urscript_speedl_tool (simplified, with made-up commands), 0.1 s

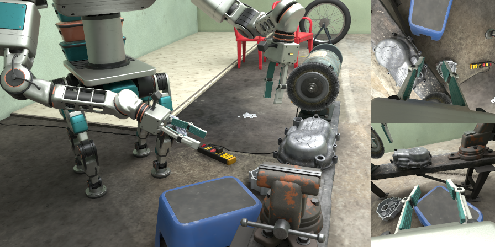R 9 484 1067, 88 39 -28, -30 -2 -96, 73. L 267 388 1167, -14 99 0, -37 -6 93, 51. Camera 909, -2 37 93, 100 6 0

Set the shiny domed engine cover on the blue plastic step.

right: speedl(in_tool([0.000, 0.000, 0.000, 0.00, 0.00, 0.00]), a=5)
right: rq_move(125)
left: speedl(in_tool([-0.086, -0.063, 0.003, -0.03, -0.25, 0.64]), a=5)
left: rq_move(171)
